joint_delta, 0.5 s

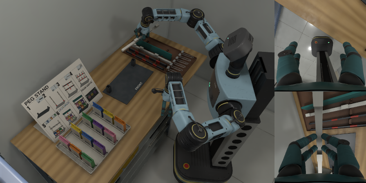R joints 123 60 -115 79 -91 90 54, 554 -452 998, 20 -23 -95, -75 59 -30, 9, tips 19 -15 129, 19 10 130, -19 10 130, -19 -15 130. L joints 118 41 -97 122 -69 85 -9, 365 85 974, 6 -5 -100, 2 -100 5, 112, tips 19 66 131, 19 -66 131, -19 -66 131, -19 66 131. Torso joints 600. Base. Camera 447 858 2015, 6 -63 -77, -99 -10 0

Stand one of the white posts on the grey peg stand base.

R511335475637325394355491t500528484i500459465m500458464r500543467 L500500500501499499500500 B500500500
